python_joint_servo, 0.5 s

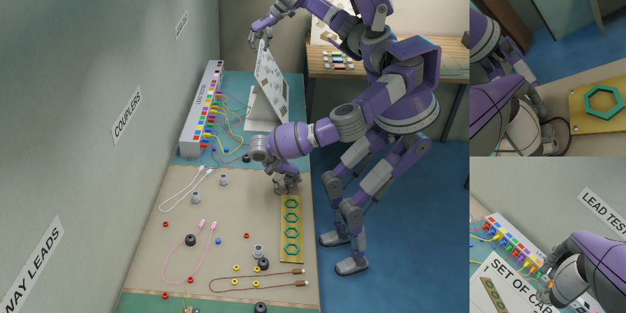R joints 151 69 -98 131 80 -88 70, 442 -238 332, 1 -1 -100, 99 -16 1, 23, tips 15 27 125, 24 66 125, 6 66 125, -10 40 66. L joints 103 32 -104 58 110 -98 -152, 479 248 0, 0 0 -100, 100 7 0, 4, tips 18 -33 107, 18 -62 108, 7 -43 73, -10 -41 63. Torso joints 422. Base. Camera 912 1251 966, -19 -77 -60, -97 24 -1
right.servo_j([2.638, 1.201, -1.703, 2.280, 1.388, -1.540, 1.218])
right.gripper.move(0.023)
right.move_thumb(0.015, 0.027, 0.125)
right.move_index(0.024, 0.066, 0.125)
right.move_middle(0.006, 0.066, 0.125)
right.move_ring(-0.010, 0.040, 0.066)
left.servo_j([1.800, 0.560, -1.817, 1.010, 1.915, -1.717, -2.646])
left.gripper.move(0.004)
left.move_thumb(0.018, -0.033, 0.107)
left.move_index(0.018, -0.062, 0.108)
left.move_middle(0.007, -0.043, 0.073)
left.move_ring(-0.010, -0.041, 0.063)
torso.move(0.422)
base.move(0.000, 0.000, 0.000)

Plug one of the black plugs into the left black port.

right.move_index(0.024, 0.065, 0.125)
left.servo_j([1.820, 0.577, -1.808, 1.044, 1.919, -1.734, -2.626])
left.gripper.move(0.006)
left.move_thumb(0.018, -0.031, 0.107)
left.move_index(0.018, -0.063, 0.108)
left.move_middle(0.007, -0.043, 0.074)
left.move_ring(-0.010, -0.041, 0.065)
